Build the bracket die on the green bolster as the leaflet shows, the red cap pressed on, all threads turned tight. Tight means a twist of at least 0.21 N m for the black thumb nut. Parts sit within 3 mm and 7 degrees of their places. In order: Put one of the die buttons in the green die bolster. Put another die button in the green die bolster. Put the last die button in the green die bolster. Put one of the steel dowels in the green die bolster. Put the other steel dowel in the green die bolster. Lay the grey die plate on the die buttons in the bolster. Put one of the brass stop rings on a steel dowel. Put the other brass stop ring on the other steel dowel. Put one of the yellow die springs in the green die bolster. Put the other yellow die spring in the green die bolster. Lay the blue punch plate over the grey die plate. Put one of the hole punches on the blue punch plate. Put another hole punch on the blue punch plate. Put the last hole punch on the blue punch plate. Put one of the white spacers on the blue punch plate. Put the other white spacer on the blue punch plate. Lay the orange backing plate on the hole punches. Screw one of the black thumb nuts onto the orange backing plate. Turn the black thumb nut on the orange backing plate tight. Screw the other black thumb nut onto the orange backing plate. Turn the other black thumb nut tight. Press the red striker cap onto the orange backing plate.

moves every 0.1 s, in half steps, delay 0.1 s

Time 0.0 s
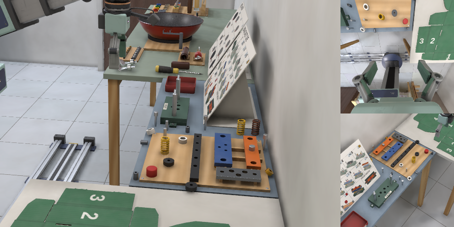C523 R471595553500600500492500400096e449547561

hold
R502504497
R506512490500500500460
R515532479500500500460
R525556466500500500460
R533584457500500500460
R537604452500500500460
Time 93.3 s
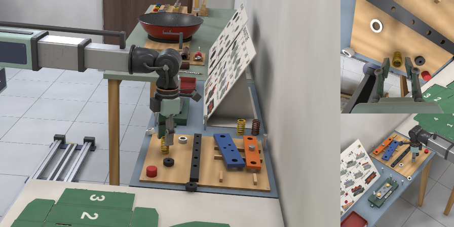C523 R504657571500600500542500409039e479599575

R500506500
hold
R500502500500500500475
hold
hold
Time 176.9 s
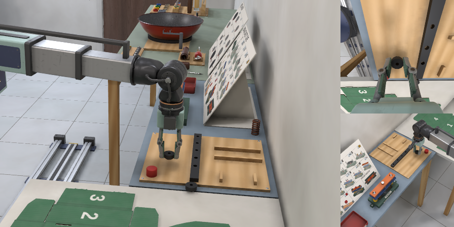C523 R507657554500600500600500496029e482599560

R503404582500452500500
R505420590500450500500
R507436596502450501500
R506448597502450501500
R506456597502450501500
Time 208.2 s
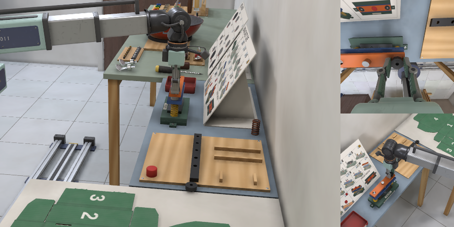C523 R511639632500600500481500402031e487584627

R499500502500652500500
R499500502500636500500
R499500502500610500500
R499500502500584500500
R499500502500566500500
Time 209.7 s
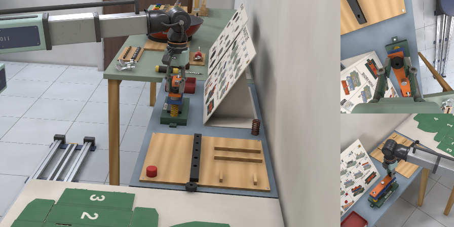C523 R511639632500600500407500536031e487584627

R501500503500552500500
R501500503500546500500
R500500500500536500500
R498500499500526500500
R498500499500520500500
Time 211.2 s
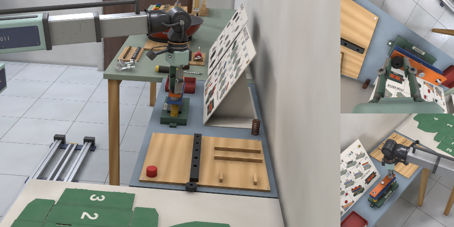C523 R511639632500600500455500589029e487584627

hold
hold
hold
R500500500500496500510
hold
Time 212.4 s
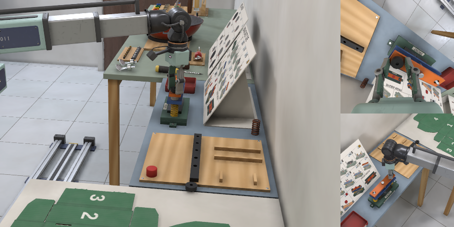C523 R511639632500600500451500587039e487584627

R500472500
R500444500
R499424497
R502426485500498500500
R504444467500496500506
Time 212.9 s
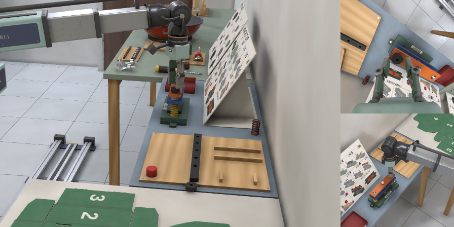C523 R511632632500600500451500587039e487578627

R508472434500490500500
R510494403500482500500
R513510376500476500500
R515518361500470500500
R515524357500466500500
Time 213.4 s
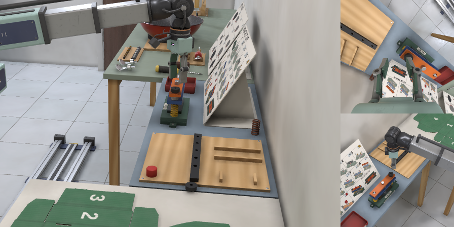C523 R513626619500600500444500583045e488572616

R516524355500462500500
R516526355500460500500
R516528355500458500500
R515530354498456499500
R514532356498454499500
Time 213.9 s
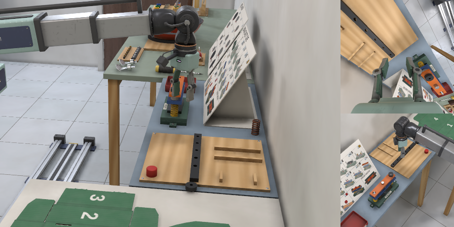C523 R516630591500600500425499567045e492577591

R515532357498454499500
R515534357500454500500
R515536357500456500500
R515540357500458500500
R514542359498460499500
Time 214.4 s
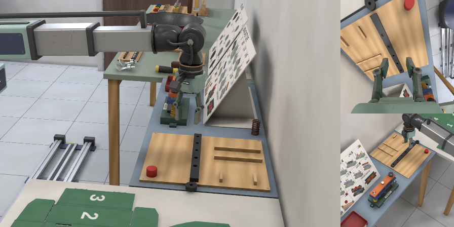C523 R519637562500600500409500541045e495582567

R515546361498462499500
R514552363498464499500
R514560370500468500500
R512570390500474500500
R509576416500480500500
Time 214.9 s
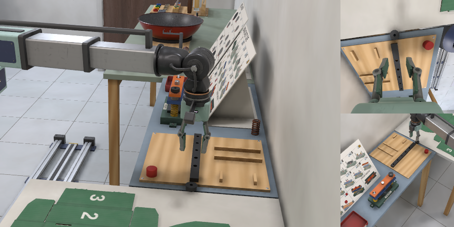C523 R522646535500600500401500516045e499590543

R504572451
R503556476
R500536493
R501518498
hold
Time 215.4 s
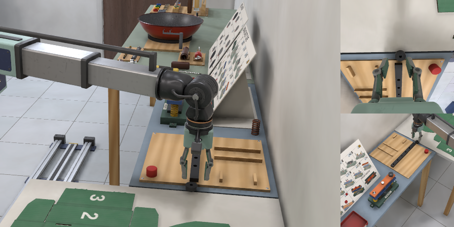C523 R524659524500600501400500507045e500601533

hold
hold
hold
R494504501
R488510500497502501500
R487522499
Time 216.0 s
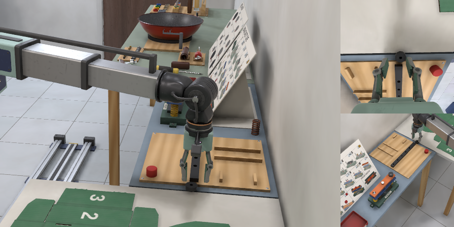C523 R524660524500600500400500507045e500602533

R487532499498504499500
R491534499
R494528499500502500500
R497518501
R500512500
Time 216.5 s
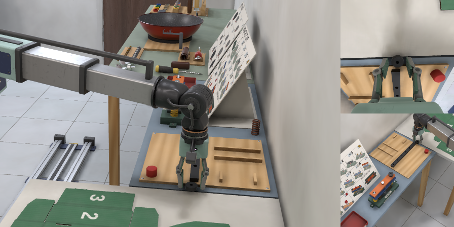C523 R521665524500600499400500509045e498607534

R500506500
hold
R500502500500500500474
hold
R500500500
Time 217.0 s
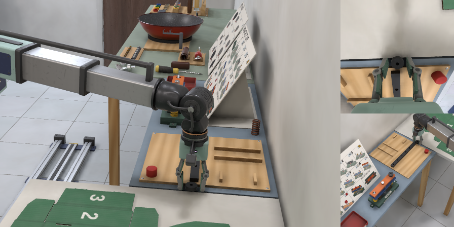C523 R521667524500600499400500509044e498608534

hold
hold
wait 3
R500486500
R499470502500498500500
R500436504500492500500
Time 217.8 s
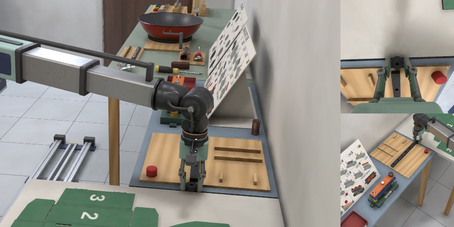C523 R521666524500600499400500509031e498608534

R499406513500482500500
R499384539500464500500
R497378569500444500500
R496388601500426500500
R494404623500414500500
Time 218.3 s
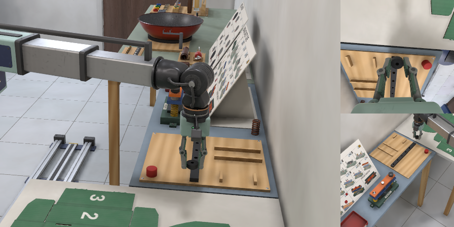C523 R521649529500600499400500493031e498593538

R493424634499408502500
R492438638501404503500
R493450637501402503500
R494460635502400501500
R496468632502398501500
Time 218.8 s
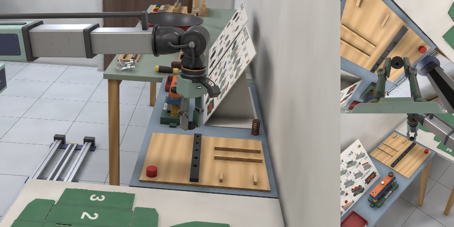C523 R520634554500600499422499437031e496579560

R496472629502398501500
R495476626500398500500
R493480625500400500500
R494482623500400500500
R494484623502400501500
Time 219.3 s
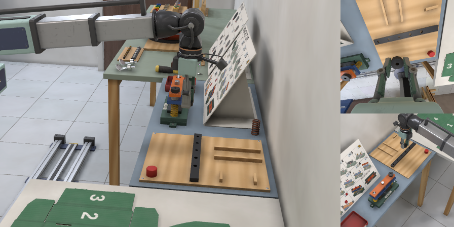C523 R519628579500600499480499402031e494574582

R494486623502398501500
R494488623502398501500
R495490626500398500500
R495494626500398500500
R496496629500400500500
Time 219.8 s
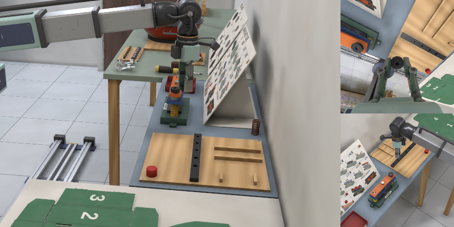C523 R518625604500600499547499412031e493572603

R495498631502400501500
R495498633501400503500
R494500640501398503500
R492504646500400500500
R493510653500400500500
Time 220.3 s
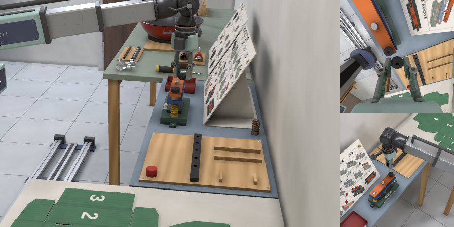C523 R517625629500600499592500461031e492572626

R493516656500404500500
R495522657502410501500
R494530647502422501500
R494538628502438501500
R495544588502458501500
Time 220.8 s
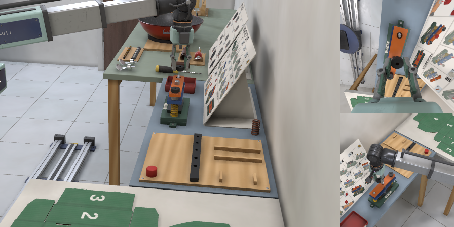C523 R515628659500600499597500523031e492574652

R497542550500476500500
R499530521
hold
R499506502501498498500
hold
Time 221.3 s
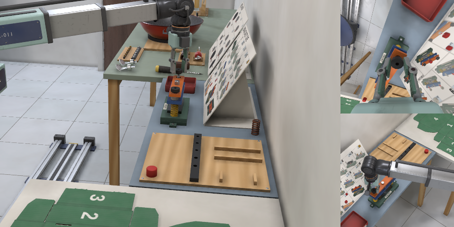C523 R515635671500600499591501541031e492580662

hold
hold
hold
R503500499
hold
R504504498
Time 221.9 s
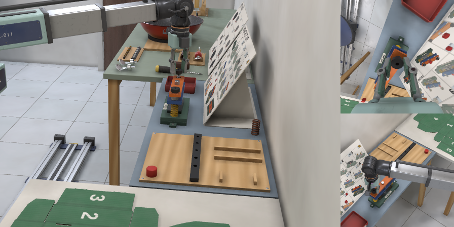C523 R515635671501600499591500542031e491581662

R501510498
R501512498
R500514500
hold
hold
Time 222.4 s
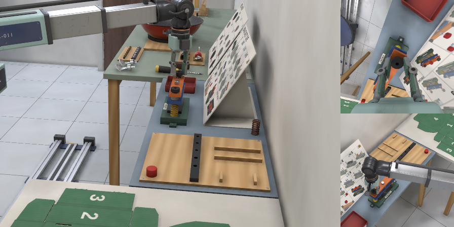C523 R515637671500600499591500542031e492582661

hold
R500502500500546500500
R500502500500592500500
R500502500500630500500
R500502500500644500500
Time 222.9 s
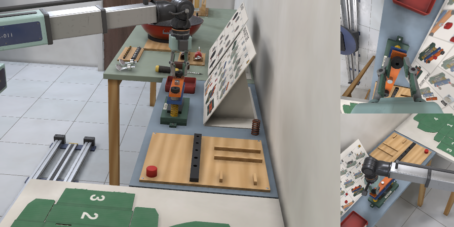C523 R515637671500600499599500516031e492582661

R500502500500648500500
R500502500501650498500
R500502500501652498500
R500502500501652498500
R500502500500654500500
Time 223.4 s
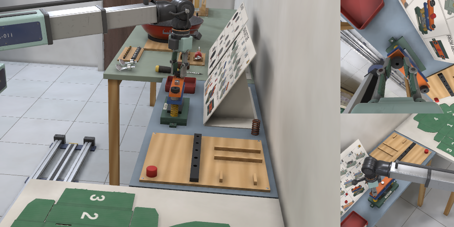C523 R515637671500600500567500426031e492583661

R500502500500652500500
R500502500500652500500
R500502500498652499500
R500502500498652499500
R500502500498652499500
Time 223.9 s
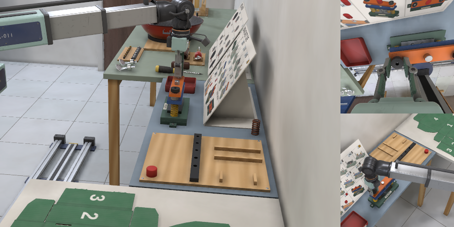C523 R515638671500600500471500404031e492583661

R500502500498652499500
R500502500500654500500
R500502500500654500500
R500502500500652500500
R500502500500652500500
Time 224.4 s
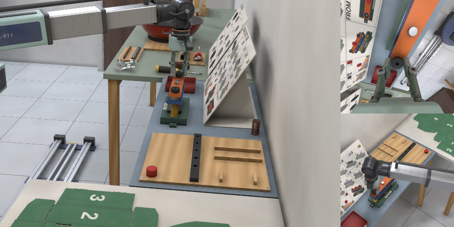C523 R515638671500600500403500475031e492583661

R500502500499652497500
R500502500499652497500
R500502500498644499500
R500502500498608499500
hold
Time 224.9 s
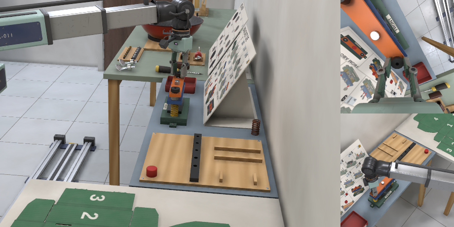C523 R515638671500600500427500568031e492583661

hold
hold
hold
hold
R500502500500500500510
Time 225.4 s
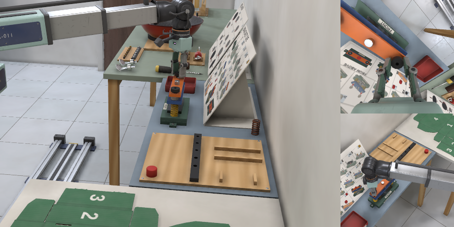C523 R515638671500600500441500581031e492583661

R500502500500500500508
hold
hold
R500500500498492499500
R502500501498452499500
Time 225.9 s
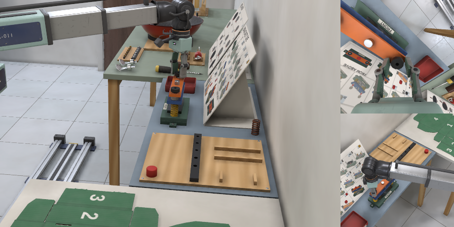C523 R515638671500600500441500581039e492583661

R500500500500406500500
R500500500500370500500
R500500500500352500500
R500500500500346500500
R500500500499344502500
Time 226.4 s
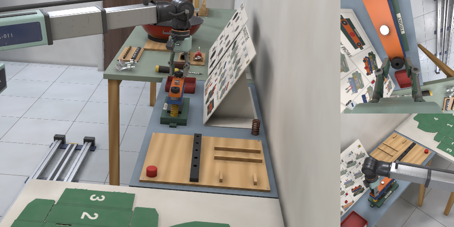C523 R515638671500600499403500526039e492583661

R500500500499344502500
R500500500499344502500
R500500500501344503500
R500500500501342503500
R500500500502342501500
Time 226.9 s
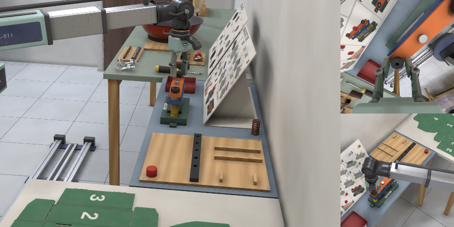C523 R515638671500600499430499429039e492583662

R500500500500342500500
R500500500500344500500
R500500500500344500500
R500500500499344502500
R500500500499342502500
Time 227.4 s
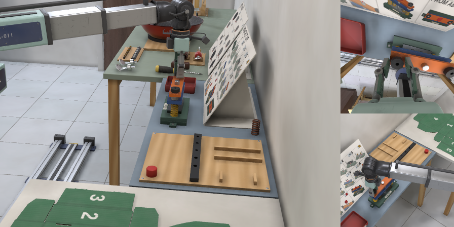C523 R515638671500600500528500404039e492583661

R500500500499342502500
R500500500500342500500
R500500500500344500500
R500500500500344500500
R500500500499344502500
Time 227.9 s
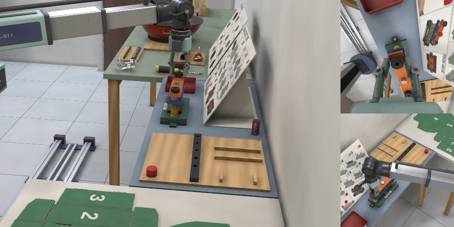C523 R515638671500600499597500477039e492583661

R500500500499344502500
R500500500499342502500
R500500500500342500500
R500500500502342501500
R500500500502352501483
